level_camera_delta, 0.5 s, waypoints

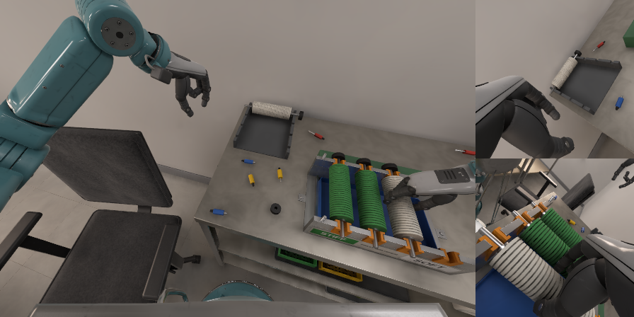R 401 419 190, 0 100 0, -96 0 29, 28, tips 15 17 124, 15 75 125, 6 45 62. L -101 275 382, 0 100 0, -60 0 -80, 19, tips 15 -23 124, 15 -70 126, 6 -43 75. Base. Head 0 52. Camera 1358, 0 78 62, 100 0 0

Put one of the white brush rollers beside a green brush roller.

R499502500500500500504t500497500i500502500m500500500 L500500500500500500501t500500500i500500500m500500500
